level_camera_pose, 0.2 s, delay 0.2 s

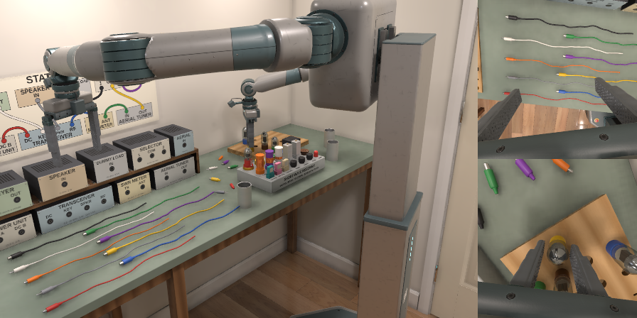R 30 693 1917, 0 100 0, -12 0 99, 44. L -467 435 1156, 0 100 0, 51 0 86, 128. Base. Camera 1577, -1 37 93, 100 3 0
R508673729500600500488500599044 L383609539500600500551500586128 B500500500

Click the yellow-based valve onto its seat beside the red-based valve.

R508674729500600500488500599004
